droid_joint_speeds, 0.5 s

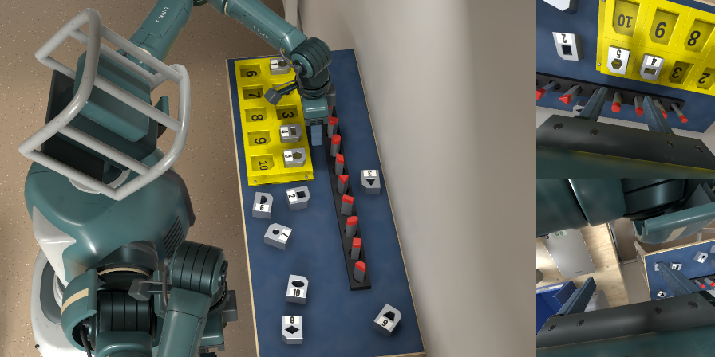R joints 167 76 -107 134 -33 115 -111, 180 -281 304, 0 0 -100, 0 100 0, 110. L joints 106 64 -108 114 -88 81 -132, 426 286 74, 7 0 -100, 3 100 0, 62. Torso joints 372. Base. Camera 218 -812 1429, 6 58 -81, 99 -11 -1

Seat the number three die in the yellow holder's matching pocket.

[0.00, -0.01, 0.00, 0.00, 0.00, 0.00, 0.00, 0.00, -0.18, -0.61, 0.09, -0.43, -0.22, -0.30, 0.14, 0.44, -0.001, 0.000, 0.000, 0.000]
